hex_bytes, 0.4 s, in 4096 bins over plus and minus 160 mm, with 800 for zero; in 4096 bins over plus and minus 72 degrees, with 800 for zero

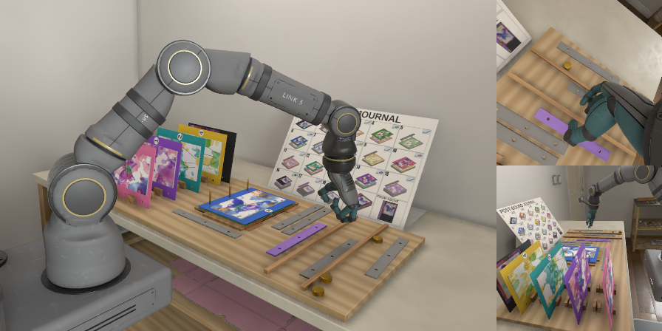R 197 337 846, -30 78 55, 57 61 -55, 20, tips 14 16 91, 14 62 91, 5 36 61. Base. Camera 1254, 1 28 96, 100 -5 0

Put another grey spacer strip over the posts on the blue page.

8F0BCE6CD5A572D742C547FE7D88057FF7FB80C80080380D800800800
